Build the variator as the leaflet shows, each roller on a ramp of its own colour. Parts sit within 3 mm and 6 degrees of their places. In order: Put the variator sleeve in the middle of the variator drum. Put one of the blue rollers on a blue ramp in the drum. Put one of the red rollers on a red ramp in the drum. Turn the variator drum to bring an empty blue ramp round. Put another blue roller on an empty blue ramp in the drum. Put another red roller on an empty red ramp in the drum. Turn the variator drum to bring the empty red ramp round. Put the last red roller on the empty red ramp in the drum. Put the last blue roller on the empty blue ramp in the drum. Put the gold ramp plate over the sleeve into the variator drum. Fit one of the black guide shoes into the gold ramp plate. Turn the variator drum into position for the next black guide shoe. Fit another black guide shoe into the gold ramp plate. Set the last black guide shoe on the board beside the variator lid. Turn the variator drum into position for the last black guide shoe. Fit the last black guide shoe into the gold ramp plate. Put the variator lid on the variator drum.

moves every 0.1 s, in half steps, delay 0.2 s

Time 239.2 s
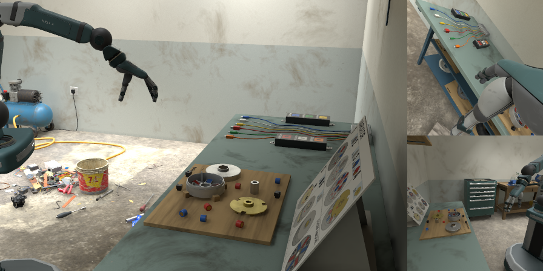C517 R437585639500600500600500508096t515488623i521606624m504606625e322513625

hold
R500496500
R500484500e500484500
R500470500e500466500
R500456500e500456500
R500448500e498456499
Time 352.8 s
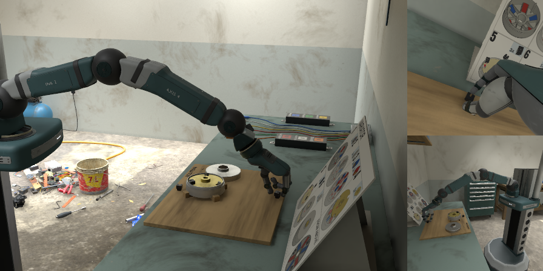C517 R547627537512597522587500451007t515531625i516563626m506543574e433544550

Rt500503499i500496499
Rt500507497i501493497m500500498
Ri501493497m500500497
Rt501510497i502491497
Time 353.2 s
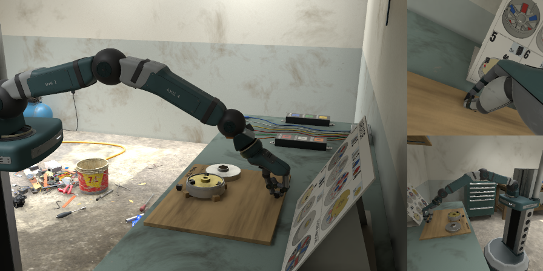C517 R547627537512597522587500451002t515534625i516559626m506543574e433544550

Rt501509498m500500497
Rm500500497
hold
R500498500m500500497
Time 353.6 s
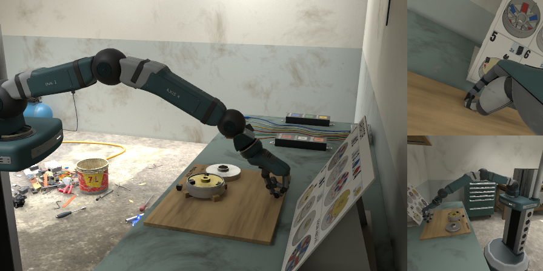C517 R547627537512597522587500451001t515535624i516558626m506544571e433544550

R497488501
R487478502m500500497
R461472502
R432470503500502500500
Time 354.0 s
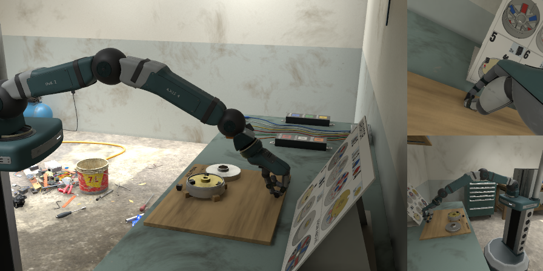C517 R547626537512597522587500451001t515535625i517558626m506544568e432541551

R414468503m500501498
R406470504
R405472505499502502500
R405472505
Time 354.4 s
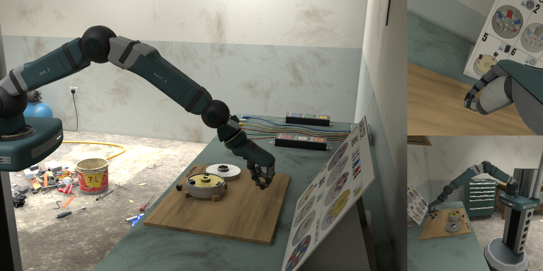C517 R532619537513597522587500450002t515535625i517558626m506544565e422521552

R411474504501502503500
R420480505501504503500
R446494504
R471506501
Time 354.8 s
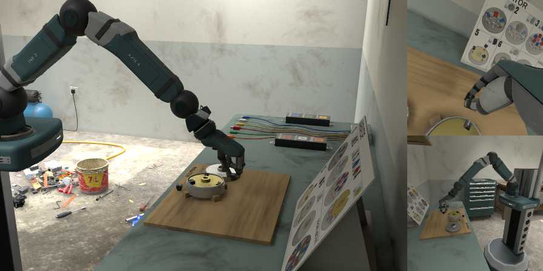C517 R512613538513597522586500449002t515535625i517558626m506545565e410507553

hold
R497502501t502509498i500491498
R499500502500500500500
R500500500
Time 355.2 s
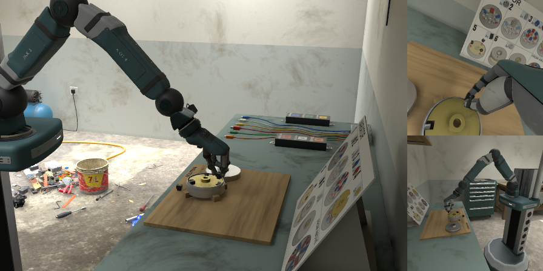C517 R506614539513597522586500448002t515535625i516558626m506545565e408506553

hold
hold
R498506499498498496500
R497514498496498495500
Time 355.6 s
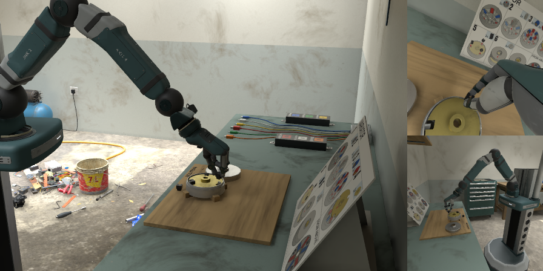C517 R506614539513597522586500448002t516535625i516559627m506545564e408506553

R497516498498498496500
R498516499
R498516499
R501514498t501506498i501493498
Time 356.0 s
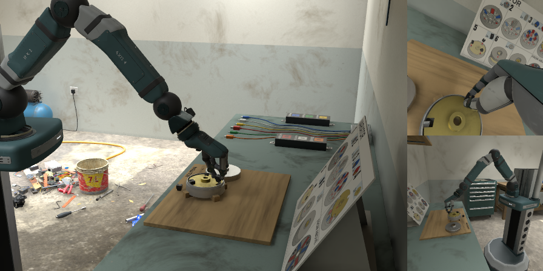C517 R506617538515597520586497449002t516535625i516559627m506545564e409507553

Rt500502499i500498499
Rt500499500i500501500
Rt500497500i500503500
Rt500495500i499505500
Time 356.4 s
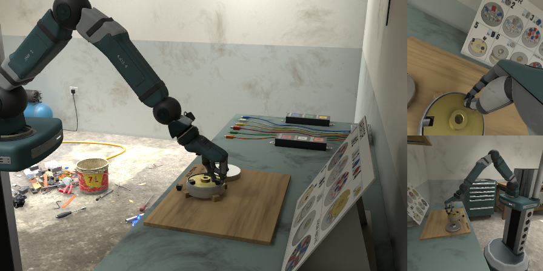C517 R506619538515597520586497449003t516534625i516559626m506545564e410507552

Rt500492500i499508499m500500502
Rt500496500i500506499m500497505
Ri500502499m500498505
Rm500500503
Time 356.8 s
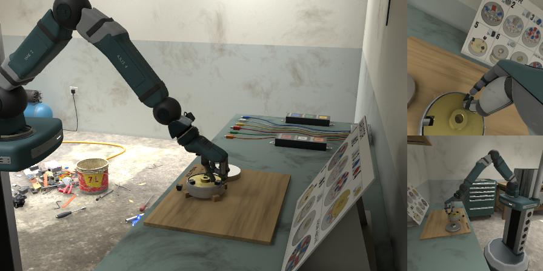C517 R506619538515597520586497449011t516528625i515565626m506545565e410508552

Rm500500502
Rm500500502
Ri500499500m500499503
Rm500500502
Rm500500502
Rm500501502
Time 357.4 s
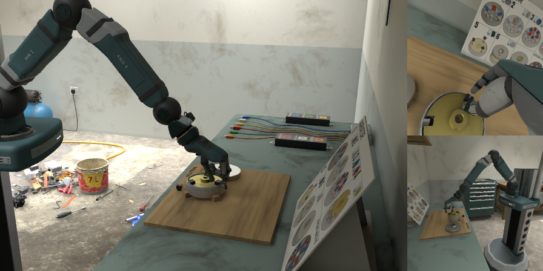C517 R506619538515597520586497449011t516528625i515566625m506542572e410508552

R498498499
R498486499
R496472500501502498500t500499500i500501500m500501501
R476468502508512491500
R450476502518526483500
R425496501527538475500
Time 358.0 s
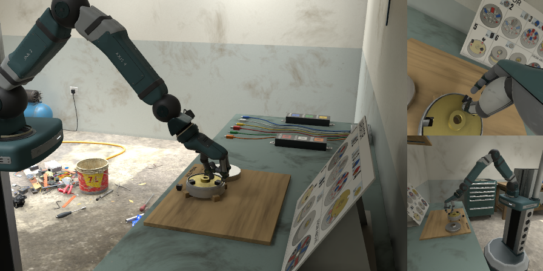C517 R505615538517596521585496448012t516528625i515566625m507543574e407504553

R410514501534542471500
R406524504536542468500
R412528502536540468500
R438528502525528478500
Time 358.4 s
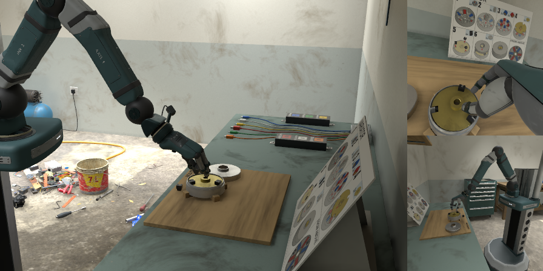C517 R489614539542585532567495426013t515527625i515567625m507544574e399499553

R466526502515514488500
R487516502
hold
R500500500
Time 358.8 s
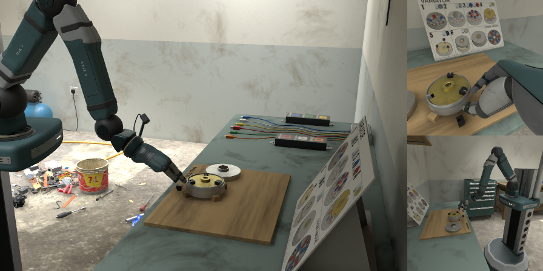C517 R478619540560571536552500415013t515527625i515567625m507544574e402501551

hold
R500498500
R500490500
R501486503
R498500518500496500500
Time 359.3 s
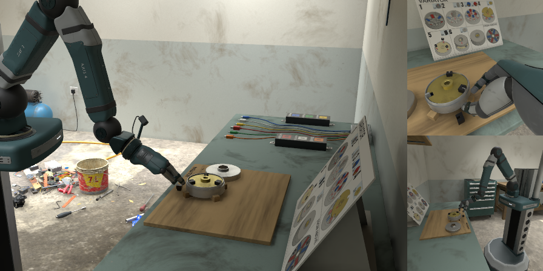C517 R478619539560571536552500415013t515527625i515567625m507544574e401501552

R498520534500492500500
R499536537499492502500
R498540529499492502500
R498534518
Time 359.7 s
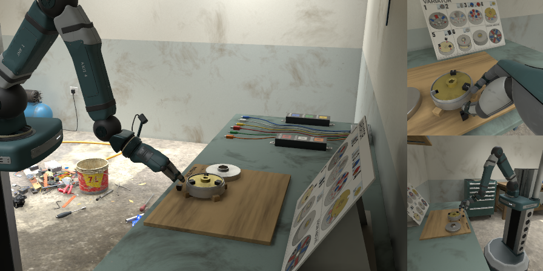C517 R478621544558572538555500417013t515527625i515567625m507544574e404502553

R500524507
R501512503
hold
hold
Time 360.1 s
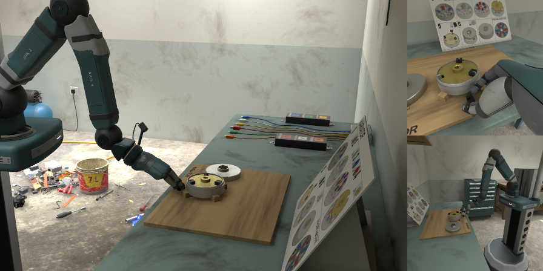C517 R478627547557572540558500418013t515527625i515567625m507544574e409506553

Rt500507499i500495500
hold
Ri500495500
Rt500501499i500498499
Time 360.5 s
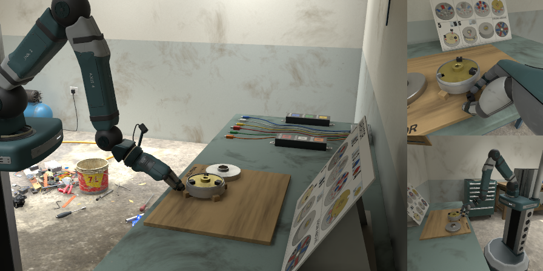C517 R478628548557572540558500418010t515530625i515565626m507544574e409506553

Rt500504499i501494498m500500499
Rt500506499i501493498m500500497
hold
Rm500500497
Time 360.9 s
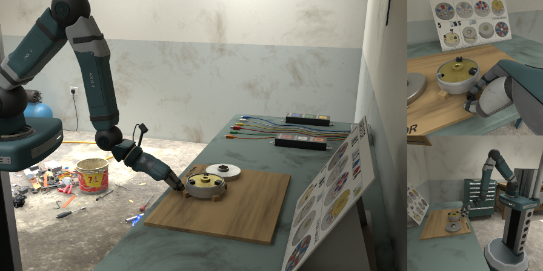C517 R478628547557572540558500418008t515531624i515563625m507544574e409506553

Rt500504499i500496499m500500497
Rm500500497
Rt501505499i501495499m500500497
R500498500m500500497
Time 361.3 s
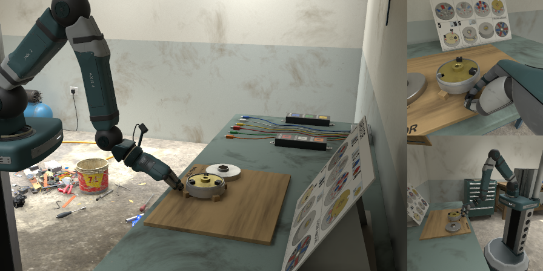C517 R478628547557572540558500418002t515534624i516559625m507544569e409506553

R500486500m500500497
R500472500m500500497
R498452499
R504440500
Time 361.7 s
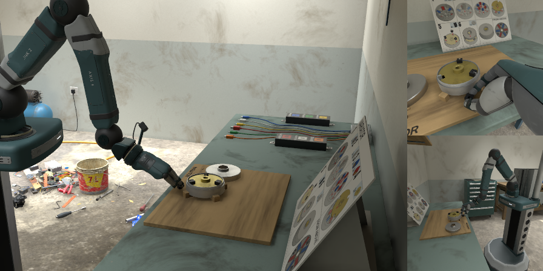C517 R478625547557572540558500418002t515535624i516559625m507544566e407504554

R529450511500496500500
R556470520500492500500
R576486525497490501500
R578496526497490501500
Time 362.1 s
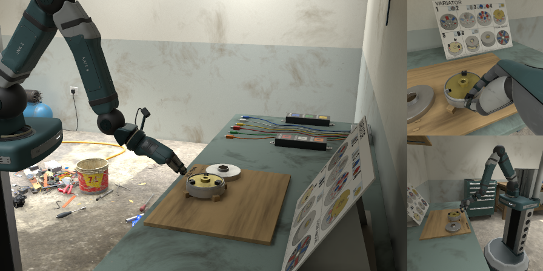C517 R483615550556572541560500420002t515535624i516559625m507544565e400499556

R561502523498492499500
R538502514
R517500506500498500500
hold
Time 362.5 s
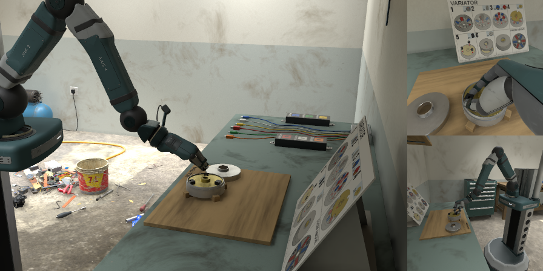C517 R496615554553573543564499423002t515535624i516559625m507544565e405502558

R500500500
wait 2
R495496504
R489492510500498500500
R475500525500496500500
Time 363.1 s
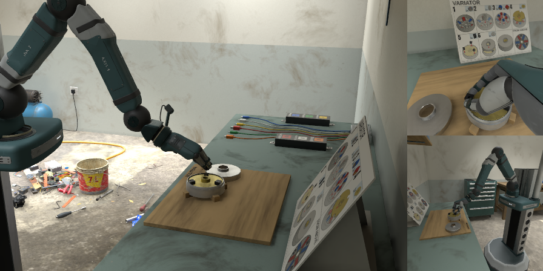C517 R497614555553573544565499424002t515535624i516559625m507544565e405502558

R462516543502492501500
R453532553501490503500
R453540553501490503500
R464546539502492501500
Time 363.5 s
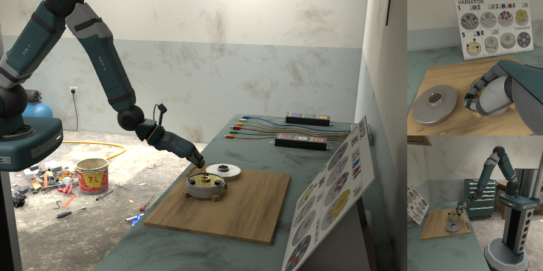C517 R489617563550573546568500427002t515535624i516559625m507544565e404501561

R478546524
R491536511500498500500
R497522505t500504499i500496499
Rt500501500i500499500
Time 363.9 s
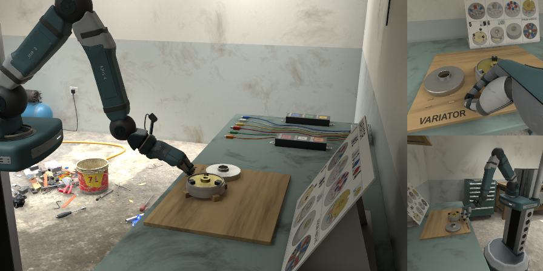C517 R484626568548573548571500430002t515535624i516559625m507544565e410506562

Rt500499500i500501500
Rt500497500i500503500
R500500500
hold
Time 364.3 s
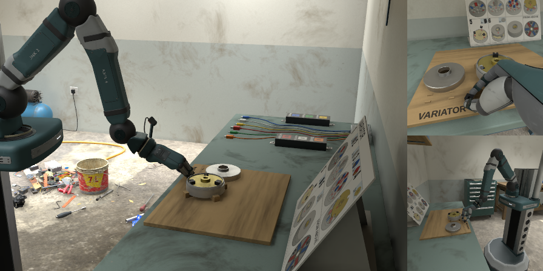C517 R484627568548573548571500430004t515534624i516560625m507544565e411507563

Rt500498500m500500502
Rm500500504
Ri499501500
Rt500499500
Rm499500502
